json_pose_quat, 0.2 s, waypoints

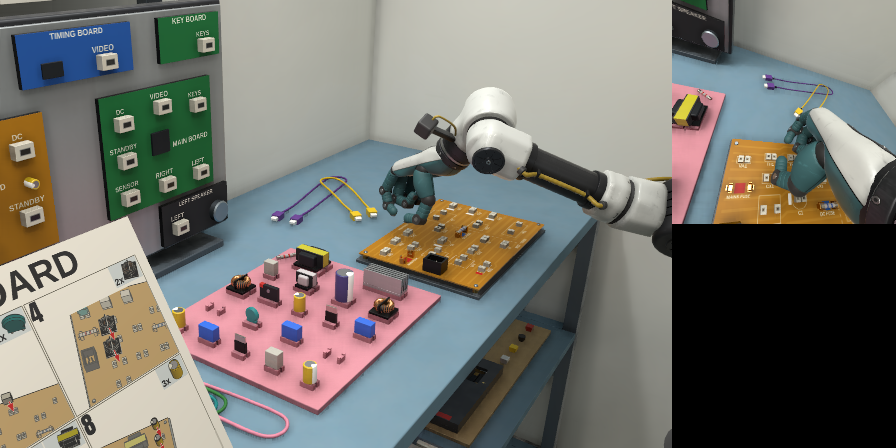R 513 -447 51, 17 17 -97, 73 -68 1, 11, tips 17 29 107, 18 65 108, 6 43 74, -10 40 66, -21 39 60. Base. Camera 420 589 489, 17 -90 -40, -98 -20 3
{"arm": {"position": [0.513, -0.447, 0.051], "rotation": [0.045, -0.911, -0.395, -0.112], "gripper": 0.011, "thumb": [0.017, 0.029, 0.107], "index": [0.018, 0.065, 0.108], "middle": [0.006, 0.043, 0.074], "ring": [-0.010, 0.040, 0.066], "little": [-0.021, 0.039, 0.060]}, "base": [0.000, 0.000, 0.000]}

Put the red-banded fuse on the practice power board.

{"arm": {"position": [0.548, -0.428, 0.050], "rotation": [0.039, -0.938, -0.327, -0.109], "index": [0.017, 0.066, 0.108], "middle": [0.006, 0.044, 0.074]}}
